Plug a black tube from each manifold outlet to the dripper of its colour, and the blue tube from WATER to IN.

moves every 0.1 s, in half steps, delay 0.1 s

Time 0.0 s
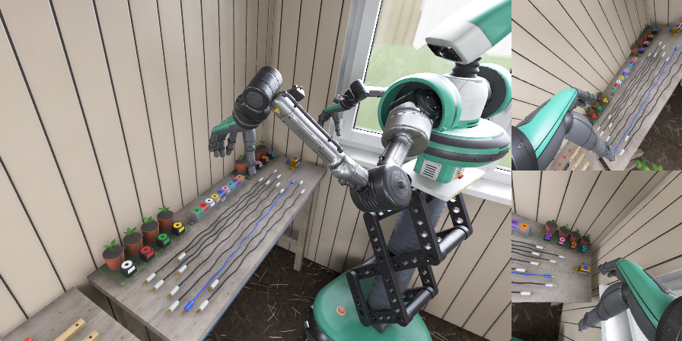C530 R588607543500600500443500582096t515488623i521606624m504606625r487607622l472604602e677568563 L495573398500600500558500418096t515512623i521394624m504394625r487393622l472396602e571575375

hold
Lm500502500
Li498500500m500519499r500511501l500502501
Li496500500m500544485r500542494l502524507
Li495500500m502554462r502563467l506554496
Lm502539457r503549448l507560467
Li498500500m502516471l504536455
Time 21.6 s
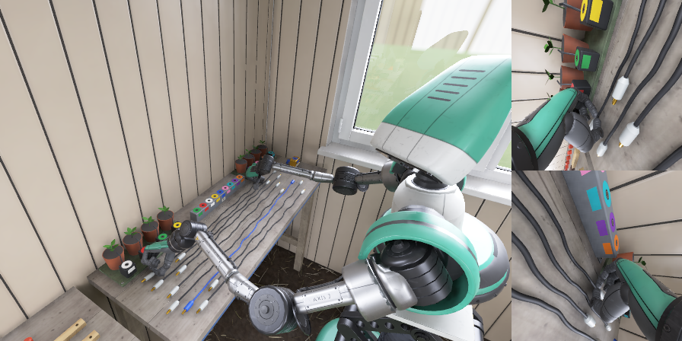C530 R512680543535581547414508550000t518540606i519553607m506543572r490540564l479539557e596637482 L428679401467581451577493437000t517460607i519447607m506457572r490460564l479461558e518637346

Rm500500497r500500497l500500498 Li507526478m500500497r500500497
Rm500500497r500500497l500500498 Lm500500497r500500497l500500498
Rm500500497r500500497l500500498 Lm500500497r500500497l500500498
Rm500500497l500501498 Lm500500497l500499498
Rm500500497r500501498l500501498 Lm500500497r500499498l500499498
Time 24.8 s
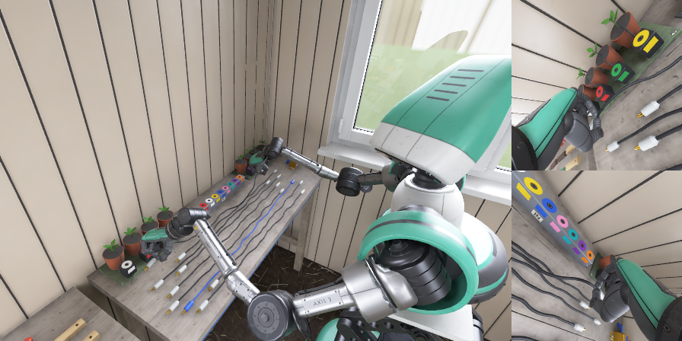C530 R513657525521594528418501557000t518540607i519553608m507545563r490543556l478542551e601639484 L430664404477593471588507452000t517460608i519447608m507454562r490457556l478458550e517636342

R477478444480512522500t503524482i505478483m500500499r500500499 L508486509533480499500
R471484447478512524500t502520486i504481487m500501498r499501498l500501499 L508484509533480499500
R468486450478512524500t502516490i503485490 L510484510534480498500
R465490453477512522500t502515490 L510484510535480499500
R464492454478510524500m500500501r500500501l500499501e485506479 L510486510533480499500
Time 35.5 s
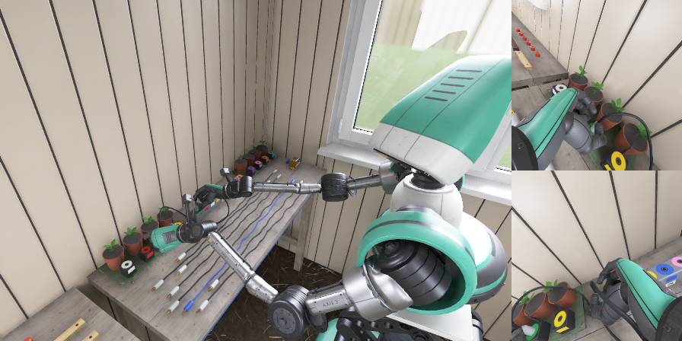C530 R451661471426553460455505589011t517528607i517565608m507543574r490540563l478539559e584636469 L427660429459555572586497551010t517472607i517435608m507457573r490460566l479461559e531652351

R583460514506496492500r500500502 L525498471473516498500t500504499e490494452
R590452502507494487500r500500502 L519504485469520497500
R593446499510490485500 L513506496466520497500
R593448504513490482500 L511504497466520497500
R590454521517488478500 L510504499466520497500
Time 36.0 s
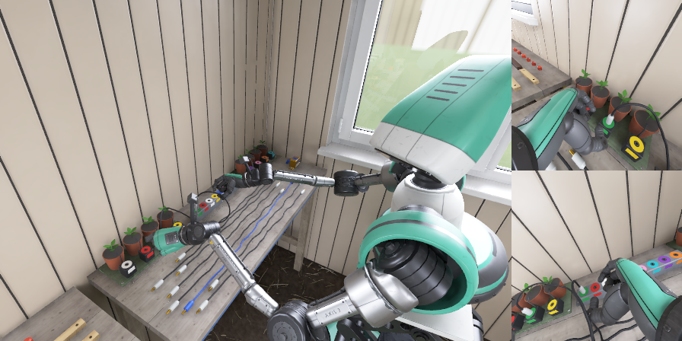C530 R470651474431561461453503588018t517523606i517570608m507543574r490540566l478539560e598639482 L432660424469571563592505539017t517476606i517430608m507457574r490460566l478461560e528650344

R584464538522486474500 L510506499466522497500
R574476556522484471500t500501500e540454553 L508506500465522498500
R564488566523484469500e533452546 L510506502466520497500
R552496574523484469500e525456537 L510506499466520497500
R545504576523486469500e518462527 L510506499466520497500
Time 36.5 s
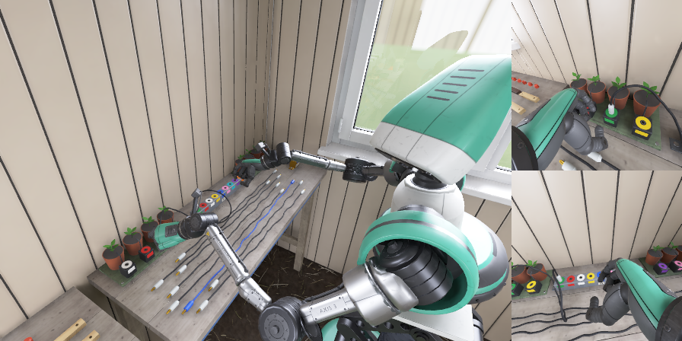C530 R491643484451580466443500582018t517524606i517570608m507543574r490540566l478539560e609630495 L435661423480588544597512519018t517476606i517430608m507457574r490460566l478461560e523644343

R540508578523486469500 L508506500466520497500
R538508580523486469500 L510504502466520497500
R538508583525486471500 L511506500466520497500
R537508581525486471500 L511504500466520497500
R538510580525486471500 L511506500466520497500
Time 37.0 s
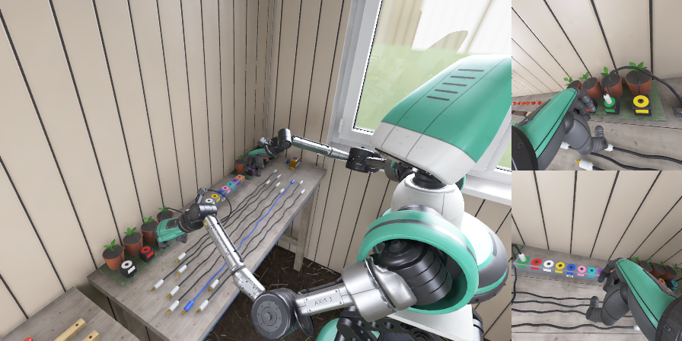C530 R503645505477595480433500574018t517524606i517570608m507543574r490540566l478539560e613622500 L438663422489598518599512498018t517476606i517430608m507457574r490460566l478461560e519639346

R538510580522486471500 L510506502466520497500
R537510578523486472500 L508506500466520497500
R537510578525486471500 L511504500466520497500
R538514580525486471500 L511504500466520497500
R538514580525486471500e497478506 L511504500468520498500
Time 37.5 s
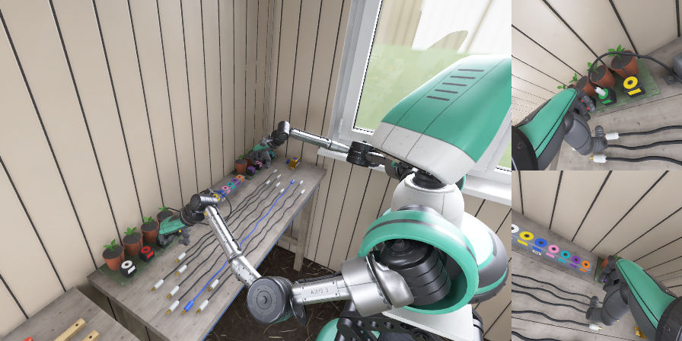C530 R513648526504600499425504566018t517524606i517570608m507543574r490540566l478539560e613616502 L441665421492599490597505477018t517476606i517430608m507457574r490460566l478461560e517634351

R538522580525488471500e499482504 L510504502468520498500
R537526578525488471500 L511506500466520497500
R537536578523486472500 L510506502465520498500
R538544577523486472500 L510506502466520497500
R538554577523486472500 L511506500466520497500
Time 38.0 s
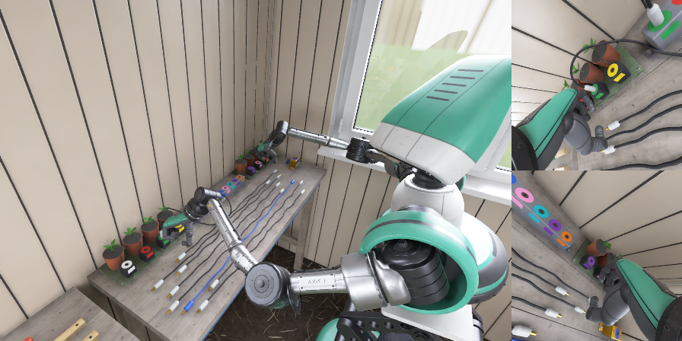C530 R525654549530593523419513557018t517524606i517570608m507543574r490540566l478539560e612613503 L443666420489591460591493459018t517476606i517430608m507457574r490460566l478461560e515629358

R537560573523486472500 L511504500468520498500
R533558563520488478500 L508504500472518499500
R526546547516490482500 L507504502479514498500
R514524526 L506502500487508498500
R506508509
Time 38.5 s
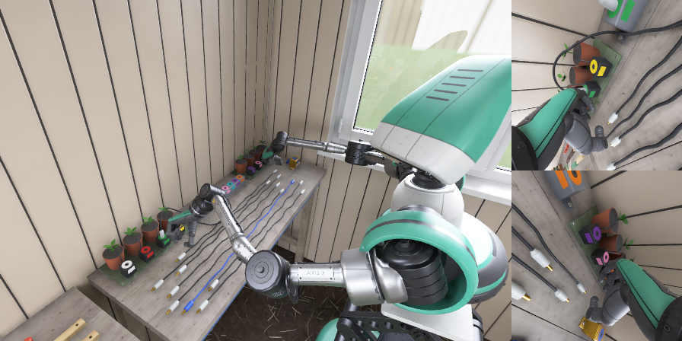C530 R534666565544580540417521551018t517524606i517570608m507543574r490540566l478539560e610615502 L445666420484580442584481450018t517476606i517430608m507457574r490460566l478461560e515627362

hold
hold
R499516493t500502500i500497500 L503516503t500498500i500503499
R497536489501498499500t501504500i501495500 L508536506t500495500i501506499
R497552486t501504500i501495500 L511552506501500501500
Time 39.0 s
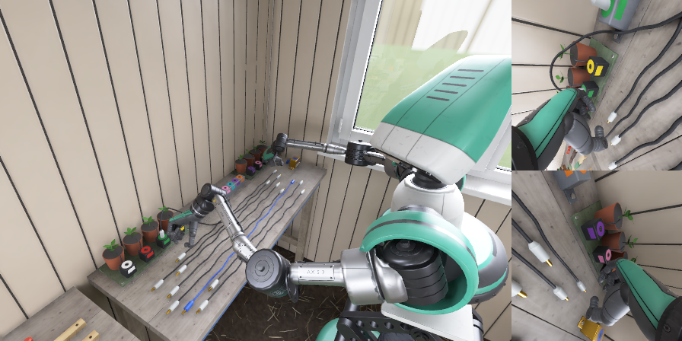C530 R534668566545579541417521551017t517524606i517569608m507543574r490540566l478539560e610616501 L445667420483579441583479449017t517476606i517430608m507457574r490460566l478461560e516627362

R497552489500498500500 L508552506i500503500
R497542491t500502500 L506544503t500500501i500500501
R499528496t500502499i501495498m500500499r500500499l501500499 L503528503t500498499i501505499m500500499r500500499l500500499
R497514500503500506500t500499500i500498500m499500500r500499500l501500500e501502501 L501514499503500503500t500501500i500502500m499500500r500500501l501500500
R496512501504500507500t500503500i500498501r500500501e508500503 L503512500504500507500t500497500i500501500
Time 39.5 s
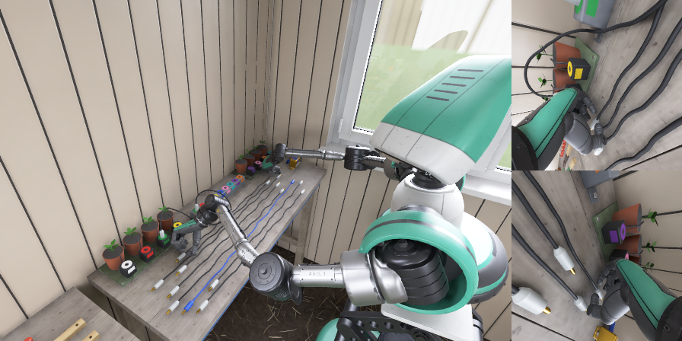C530 R534679563545579542416521550009t518529606i518563607m507543574r490540566l479539560e609620499 L447678421482579441584481449009t517471606i518436607m507457574r490460566l478461559e518631363

R494512503507500513500t500505498i500496499m500500499r500500499l500500499 L501512499507500510500t501493498i501506498m500500498r500500499l500500499
R496512501508500514500t501515494i502489495m500500497r500500497l500500497 L501512499507502513500t502484493i503513493m500500497r500500497l500500497
R497512500505500511500t503520489i504483490m500500497r500500497 L501512499506502509500t503479488i504519489m500500497e498508477
Rt504518491i503485492m500500497r500500497l501500497 Lt502483490i503516492m500500497r500500497l501499497
Rt504522486i504480487m500500497r500500497 Lt503479486i504519488m500500497r500500497
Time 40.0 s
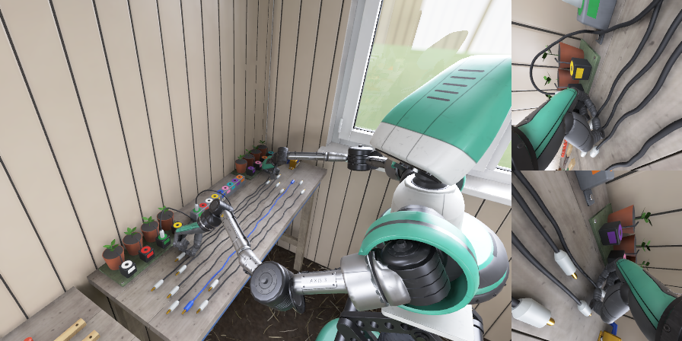C530 R532680564537581546415509551000t517539603i519555603m506543571r490540563l479539557e613621501 L447679421475580446585491447000t518461603i520445603m506457571r490460564l479461557e518634358

Rt505522485i505479486m500500497r500500497l501501498 Lt503478485i504520487m500500497r500500497l501499498
Rt505523483i505478484m500500497r500500497l500500498 Lt504477483i505522485m500500497r500500497l500500498
Rt505524482i505477483m500500497l500500498 Lt504477482i505523484m500500497l500500498
Rt505525481i506476482m500500497r500501497l500500498 Lt504476481i505524483m500500497r500499497l500500498
Rl500501498 Li506524482m500500497l500499498
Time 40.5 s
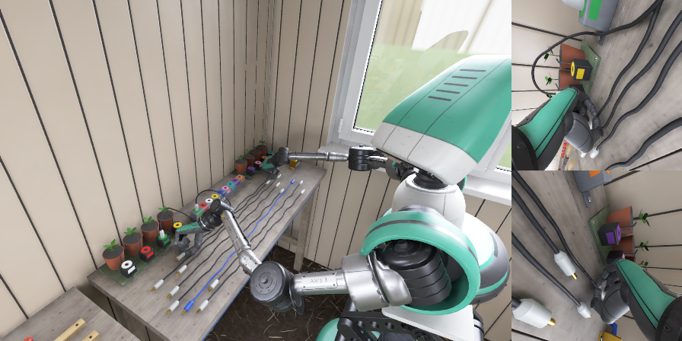C530 R532679564536581547414508551000t517540605i519554606m506543566r490540559l479540554e613621501 L447679422474581447584492447000t518459605i519445605m506457566r490460559l479460554e518634358

R501510501500500497500t505526479i506475480m500501498 L499510496t505475479i506525481m500499498r500499498
Rr500501499l500501499 Lr500499499l500499499
Rm500501499l500501499 Lm500499499
R503508503m500501499r499501499 L499508496r499499499
R503504503r499501499 L499502496t505474479r499499499
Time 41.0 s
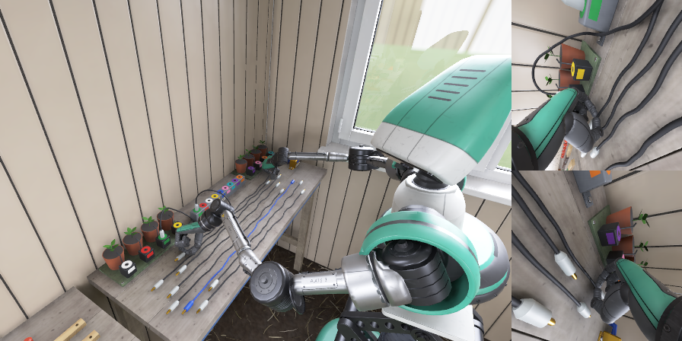C530 R532679564536581547414508551000t517540605i519554606m506544563r490541557l478541551e613621501 L447679422474581447584492447000t518459605i519445606m506455563r490458557l478458551e518634358

R501496504r500502499 L499494496r500499499
R501484504 L499484496t505474478i506526480
R501470501t506526478r500501500 L499468499t505475479i506525481
R503454500t505523481i506476482r499501499 L499456499t504478482i505522484m500499499r500499499l500499499
R503452500t504520485i504479486m500501498r499501498l500501499 L500454497t503481486i504519487m500499498r499499498l500499498
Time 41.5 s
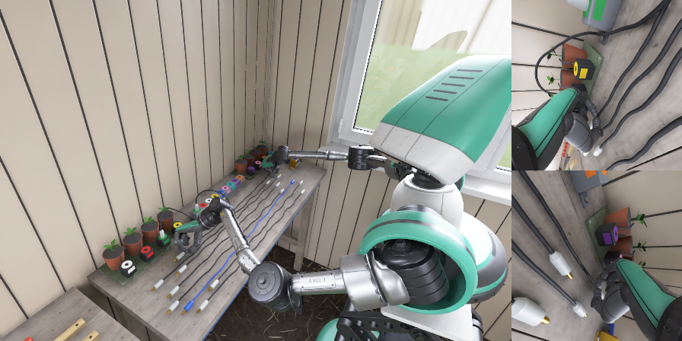C530 R532677564536581547414509551000t517541606i519555607m506545563r490543556l478542551e614620502 L447676421475581446584491447000t518459606i519445607m506455563r490457556l478458551e517633357

R500460500t504517489i504483489l500501498 L500460497t502484490i503516491
R501476501t504518488i504482488m500500499r500500499l500500499 L500472500
R501488501t504521485i504480485m500500501r500500501 Lt503481487i504518488m500500501r500500501l500501501
Rt505524482i505478483l501500501 Lt504477483i505520484
Rt505526479i506476480m500500501r500500501 Lt504475480i505522482
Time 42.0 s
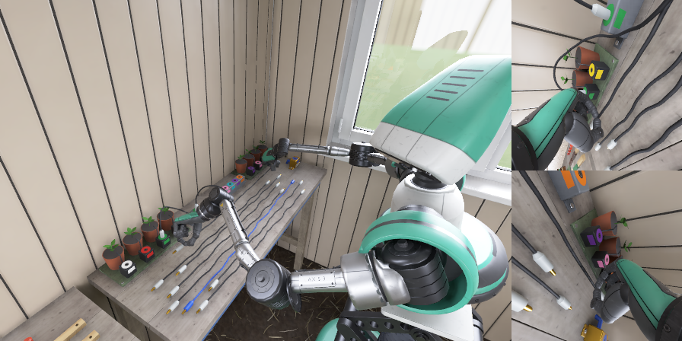C530 R532668564536581547414509551000t517540606i519553608m506546561r490544555l478542550e615617503 L447667421475581446585491447000t518461607i519447608m506454561r490457555l477458550e516630357

Rt506528476i506474477 Lt505473477i506524479
L499500499t506471475i507526477
Ll501500500
hold
Li507526476
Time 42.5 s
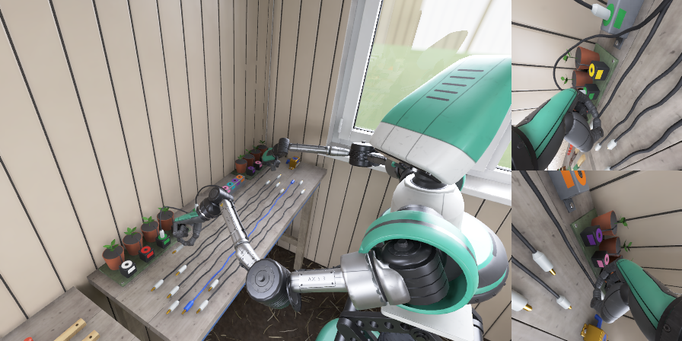C530 R532668564536581547414509551000t517540606i519554608m506546562r490544555l478542550e615617503 L447667421475580446584491447000t518460607i519447608m506454562r490457555l478458550e516630357

hold
R500490492499502504500 L499498496503498500500
R496472476496506510500t506528476 L496492493510494502500
R494450456491512517500 L493486487518488502500
R491432436487516524500t506527477i506474478 L490480484528484501500t505473478i506524480
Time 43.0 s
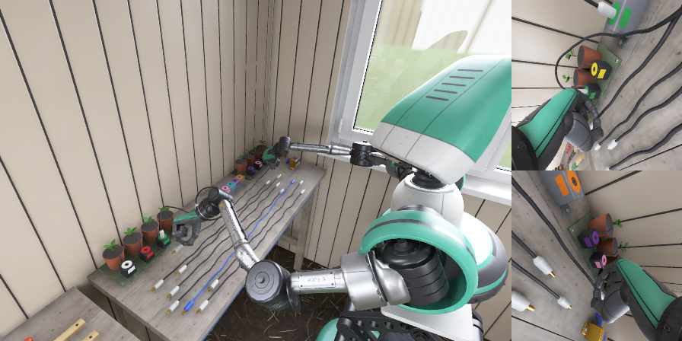C530 R531664559533584543416505554000t517540607i519554608m506546562r490544555l478542550e617616504 L446666420476584450587495450000t518460607i519446608m506454562r490457555l478458550e516631355

R489422425485518528500t505524481i505476481 L489478480534482501500t504477482i505522483m500500499r500499499l500499499
R483422422484520529500t505525480i506476480e515482507 L489476480534482501500t503480486i504518487m500500498r500499498
R479430423484520529500t506527477i506474477 L488478481532480502500t502484489i503515490m500500499r500499499
R474440425482520531500t506529475i507473476 L486478483532480502500
R469452424482520531500 L489480483534482501500m500500501r500500501l501501501
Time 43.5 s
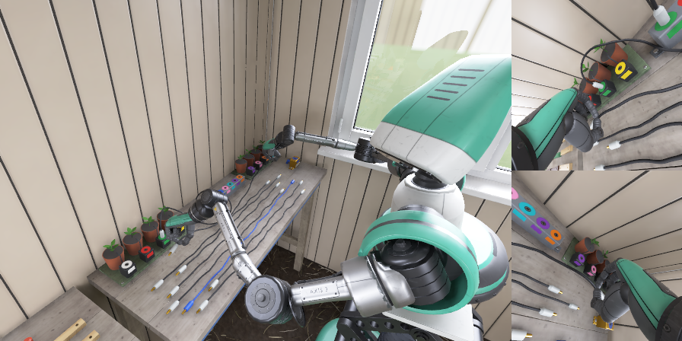C530 R527647542517594529425493566000t517540607i519554608m506546562r490544555l478542550e621613505 L444662417482594471593507464000t518461608i519447608m506454561r490456554l478457549e516633349

R463460427482520531500 L489476480534482501500m500500502
R459470429482520531500t506526478i507475478 L488478481534480501500r500501501
R457478433482520531500t505523483i505477483m500500499r500501499l500500499 L488478481534480501500
R454484436484520529500t504519486i504481486m500500498r500501498e470510490 L489478483532482502500
R452488435484520529500t503515490i503484490m500500499r500500499 L489478483532482502500e505508470
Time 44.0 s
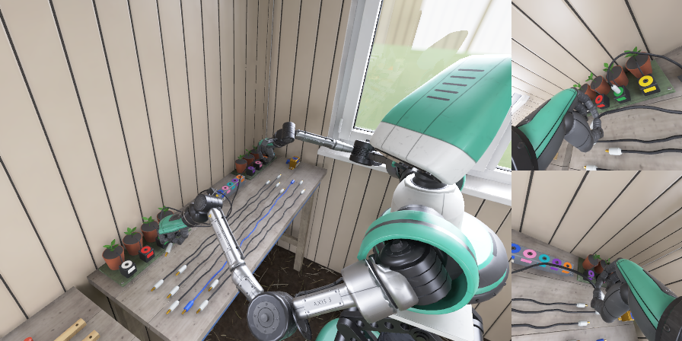C530 R514639522492599512443485581000t517540607i519553609m506546561r490544555l478542550e615616503 L441656413484599500598516485000t518461608i519447608m506454562r490457556l478458550e517636340

R449490435484520529500t503516489 L488478481534482501500
R449492435482520531500m500500501r500500501l500500501 L488478481534480501500
R449494435484520532500 L489478483534480501500
R449494435484520532500m500500501 L489478483531482501500
R449494435485520531500r500499500 L489478483532482502500
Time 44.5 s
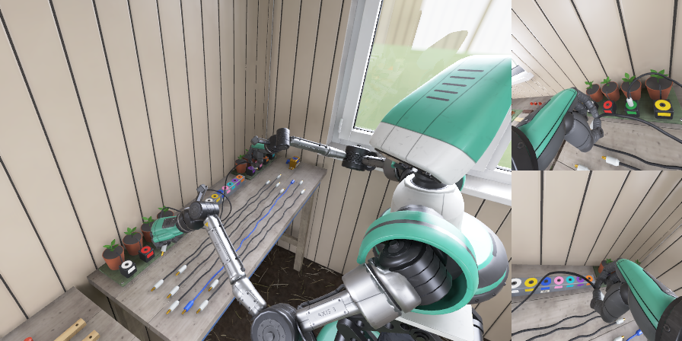C530 R502637507469595503461485591000t517539608i519553609m506546561r490544555l477542550e608620499 L438651410481595523598518505000t518461608i519447608m506454562r490457556l478458550e519638335

R447494437484520529500e460518470 L488480481534482501500
R447496437482520531500e461516468 L489482483534480501500
R447494437484520532500 L486482483534480501500
R450498437484520532500 L486484486532482502500
R447504440484520532500 L486490486532482502500
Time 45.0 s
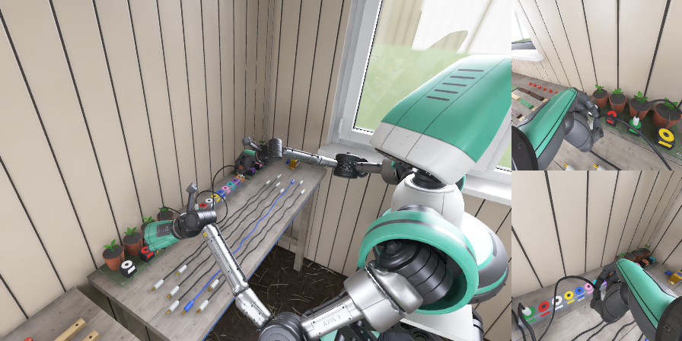C530 R486635489443582498484491598000t517539608i519553609m506546562r490543555l477542550e595626489 L434645406474584549595513528000t518461608i519447608m506454562r490457556l478458550e523643331

R446516444485520531500 L485494487534480501500
R443534452484520529500e464522451 L482500490534480501500
R445552464485518528500e471524453 L476512493532482502500
R448570478487516524500t503518488i503483488e478526454 L470534501531482501500
R456574486491512520500t504521485i504481485m500499501l501499501e484524457 L467548506528484501500
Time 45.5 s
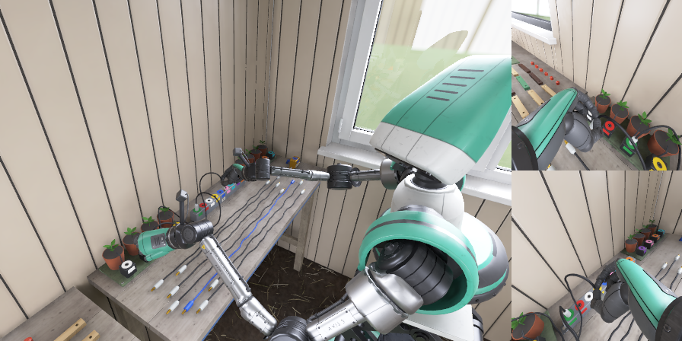C530 R471645479424565500501502600000t517539608i519553609m506546562r490543555l477542550e587632476 L428647405464567565589503546000t518461608i519447608m506454562r490457556l478458550e528648333

R465566495493508515500t505523483i505479483e488518467 L470550509523488500500t502482488i503516489m500501500
R477546500496506510500t505526480i505477480 L479538507516492502500t503479485i504519486
R492524500t506528477i506475477 L490520504
Lt502483489i503515490
Rt505524481i505477481m500501499r500501499l500501499 Lt502484489
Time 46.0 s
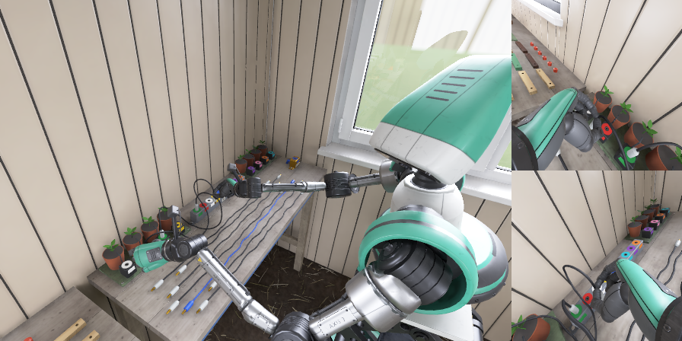C530 R466655478420560501506506600000t516540607i519553609m506545563r490543555l478541551e585635471 L423655406460558570586498551000t517461608i519447608m506455562r490457556l478458550e530651337

Rt504521485i504480485m500501498 L501498499
Rt503517489i503484489l500501499
Rt503516489
Rm500500501l501500500 L500498497
Rr500500501
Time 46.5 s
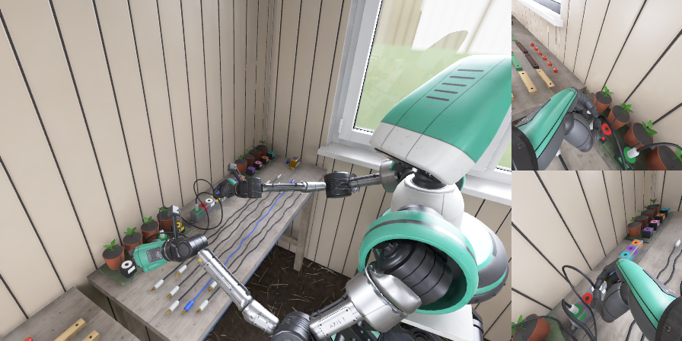C530 R466655478420560501506506600000t517540608i519553609m506546561r490544555l478543550e585635471 L423655406460559570586498551000t517461608i519447608m506455562r490457556l478458550e530651336

Rl501499501
L500498500
hold
R500496500 L500496500
R500478500500500503500 L500478500501500501500
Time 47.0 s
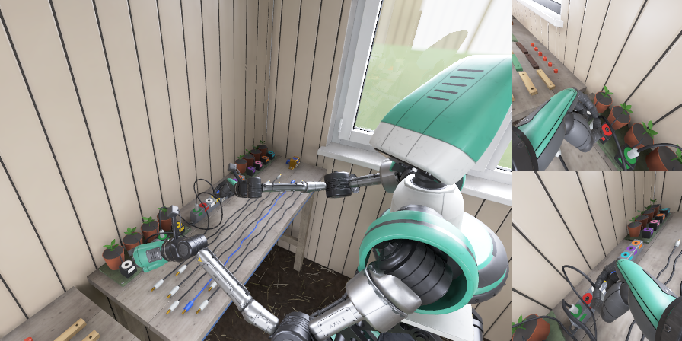C530 R466655478420560501506506600000t517540608i519553609m506546562r490544556l478542551e585635471 L423654406460559570586498551000t517461608i519447608m506455562r490457556l478458550e530651336

R499458499501500504500 L500456503504500501500
R489446500503500506500 L494444511504500501500
R476448501503500506500 L488450522504500501500e477480519
R458466502 L478472538e475476532
R445492503 L472494546
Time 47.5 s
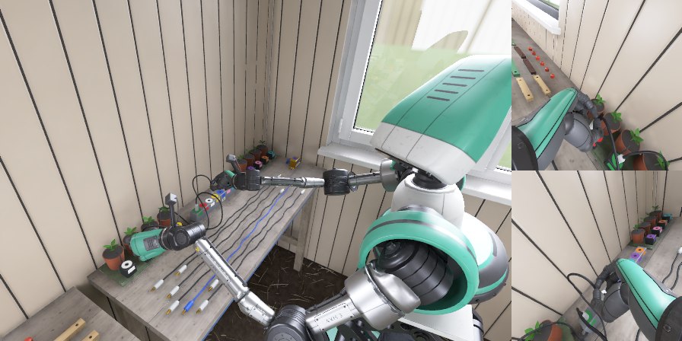C530 R461644478417556502505505600000t517540608i519553609m506546562r490544556l478542551e581630470 L420644410459556572586498551000t517461608i519447608m506455562r490457556l478458550e526647340

R453520501t503518488i503483488 L478522541
R472542499t504521485i504481485 L488542525t503481486i504517487
R490552498t505523482i505479482 L498552510t504478484i505520485
R499548499t504520486i504481486 L503548503t503481487i504517488
R500538500t503516489i503485489r499500499e500504497 L501538499t502484489i503515490
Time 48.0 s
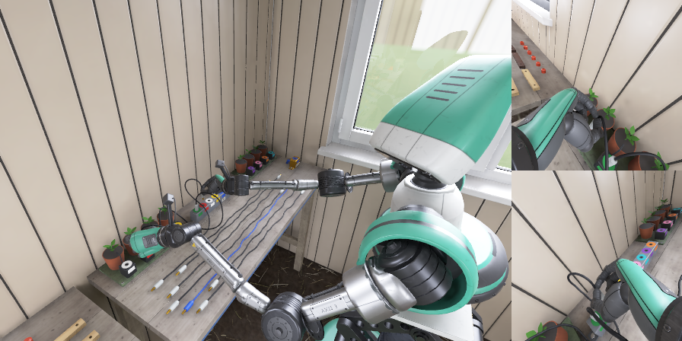C530 R454654478418557502505505600000t516540608i519553609m506546562r490544556l478542551e576629462 L417653416459556572586498551000t517461608i519447608m506455562r490457556l478458550e526647346

R499524501e497494500 L497524500
R497514503e496490501 L496514501
R499512501e499492501 L499510501
R500514500e497496503 L500512500
R500514500e499496501 L499518499t502482488i503516489
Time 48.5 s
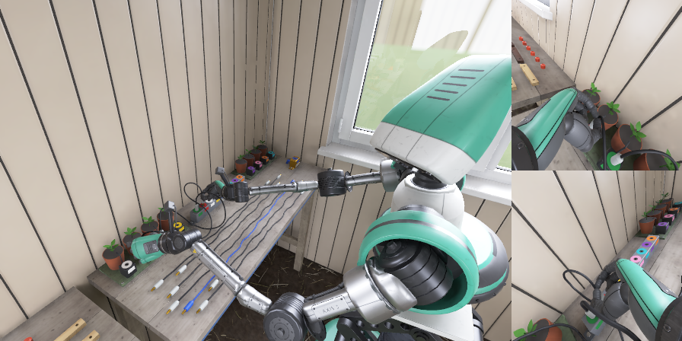C530 R454658479417556502505504600000t516540608i519553609m506546562r489543555l478542551e576628462 L417657417459556572586498551000t518461608i519447608m506455562r490457556l478458550e526647346

R500516500e499496501 L499522499t503479485i504518486
R499518501t503518488i503483488r500500501e499496501 L500526497t504477483i505520484
Rt504521485i504481485 L500528500t504474480i505523482
R497516503t505523483i505479483 Lt505472477i506524479
Rt505526480i505477480 Lt506470474i507526476
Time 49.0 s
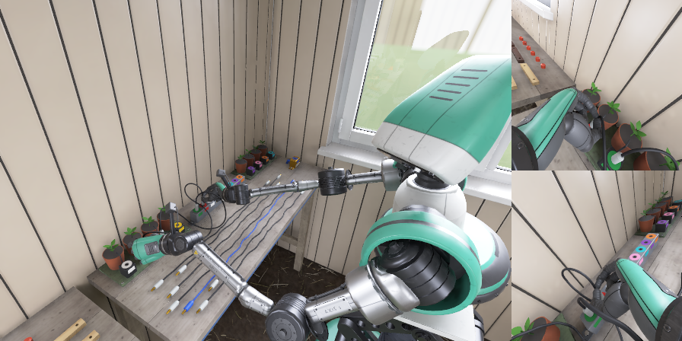C530 R454660478417556502505504600000t517540607i519553609m506546562r490543556l478542551e575626463 L417657417458555573586498551000t518461607i519447608m506455562r490457556l478458550e527648346

Rt506528477i506475477
Rt507530474i507473474 L496524499
R494516503 L496510499
R491524503 L494494500499498496500
R491530503i507473475e493494490 L496488501499498493500
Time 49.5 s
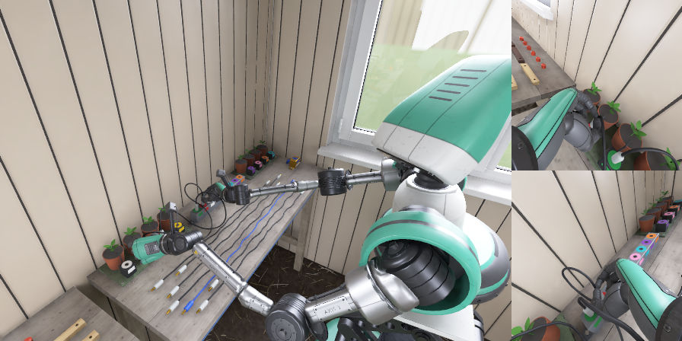C530 R454660478417556502505504600000t517540607i519553608m506546562r490543556l478542551e575626463 L417657416458555572586498551000t518460607i519447608m506455562r490457556l478458550e527648346

R496534504e492492489 L500490503499500487500
R497538506e493494487 L501500501t505473477i506525479
R496544507e492498486 L499512501t504476481i505522483m500499498r500499498l500499499
R496548507t507529476e493502487 L494522503t503480486i504518487
R496550510t506528477e495504486 L493524504t502483489i503515490
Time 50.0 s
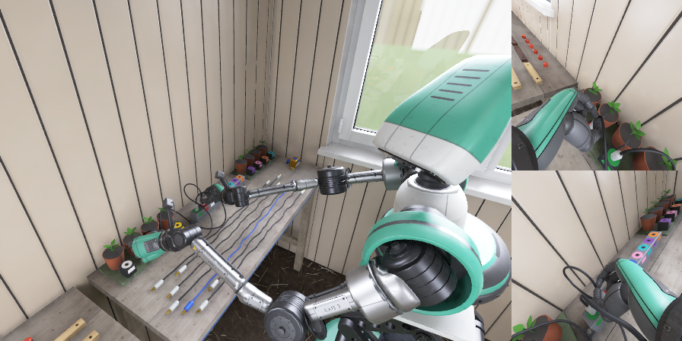C530 R453661477416555502505504600000t517541605i519555607m506546562r490543556l478542551e574624461 L418656416461558572585493551000t517460608i519447608m506455561r490456555l478457550e526646347

R497550511i506472478e496506487 L491526506m500500501r499500500
Rt506528478 L493528504t503482487i504516488r499500501l500501501
L493530504499500496500t503479485i504519486
Lt504476483i505521484
L491528503t504474480i505523482
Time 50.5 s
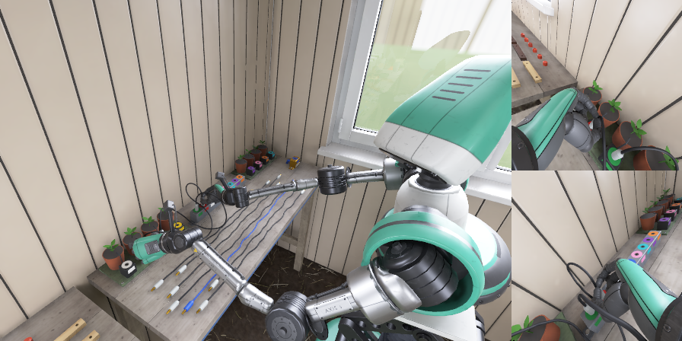C530 R453662478416555502505504600000t517541605i520555606m506546562r490543556l478542551e573623461 L418657416461557572586493551000t518461607i519447608m506454562r489456555l477458550e526647347

Lt505472477i506525479m500500501
L490526501t506470474i507526476
L491512503
L491496503
L490490507500500503500
